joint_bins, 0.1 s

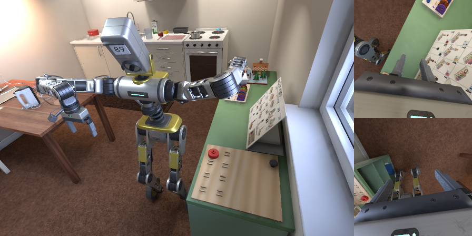R joints 116 44 -91 112 -66 98 -111, 373 -155 306, 0 0 -100, 0 -100 0, 110. L joints -53 135 -128 126 -124 -63 20, -157 452 275, -35 -10 -93, -26 96 -1, 38. Torso joints 432. Base. Camera 852 520 831, -74 -32 -59, -33 94 -10

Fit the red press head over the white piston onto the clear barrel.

128 128 128 128 128 128 128 255 128 128 128 128 128 128 128 89 128 151 128 128
